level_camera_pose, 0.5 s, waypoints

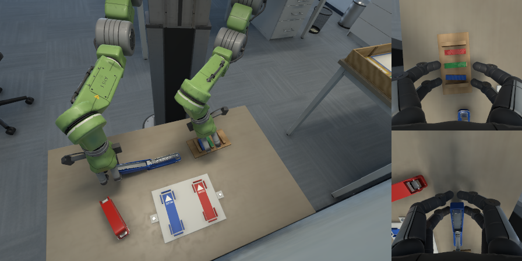R -199 621 267, 2 100 1, -38 0 93, 4, tips 18 -12 142, 18 8 141, -18 20 145, -18 -19 145. L 113 619 413, 32 94 12, 34 0 -94, 56, tips 18 36 136, 18 -36 136, -18 -36 136, -18 36 136. Base. Camera 669, 9 81 58, 99 -11 0
R450655317502600501462500593004t500500500i500500500m500500500r500500500 L528655353532594512534500406056t500500500i500500500m500500500r500500500 B500500500

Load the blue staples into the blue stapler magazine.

R450655317502600500462500593000t500506497i500492497m500475490r500525490 L528657353532594512534500406055t500499499i500500499m500499500
